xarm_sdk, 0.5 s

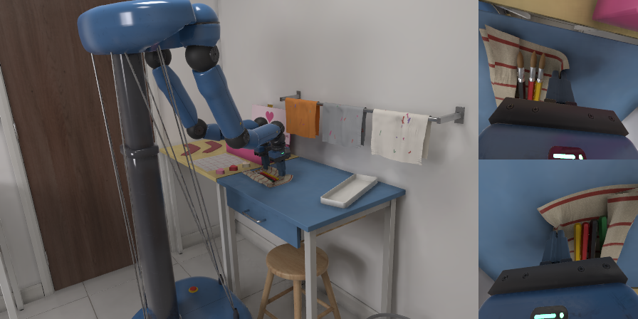R 543 -12 817, 10 0 -99, -99 0 -10, 2. L 548 122 817, 10 0 -99, 99 0 10, 3. Base. Camera -519 -1444 1431, 48 83 -29, 85 -52 -7
right.set_servo_cartesian([543.3, -12.2, 816.9, -174.0, 0.1, -89.7])
right.set_gripper_position(19)
left.set_servo_cartesian([548.0, 122.4, 816.5, 174.0, 0.1, 90.1])
left.set_gripper_position(23)
base.move(0.0, 0.0, 0.0)

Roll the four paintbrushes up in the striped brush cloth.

right.set_servo_cartesian([530.4, -13.6, 832.2, -163.9, -0.4, -89.7])
right.set_gripper_position(27)
left.set_servo_cartesian([535.2, 123.4, 832.0, 163.7, 0.0, 90.0])
left.set_gripper_position(31)
base.move(-0.2, -0.1, 0.0)
